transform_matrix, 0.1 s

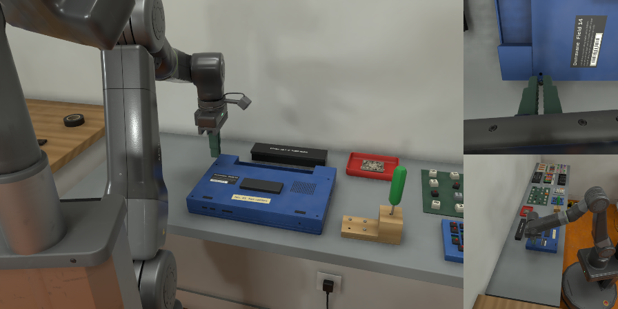R 534 -117 902, -1 0 -100, -97 25 1, 6. Base. Camera -486 -192 1438, 88 3 -47, 0 -100 -5
matrix: -0.248 -0.969 -0.005 0.534 -0.969 0.248 0.002 -0.117 0.000 0.006 -1.000 0.902; gripper: 0.006
base: 0.000 0.000 0.000

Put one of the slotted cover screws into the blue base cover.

matrix: -0.249 -0.969 0.000 0.535 -0.969 0.249 0.004 -0.117 -0.004 0.001 -1.000 0.893
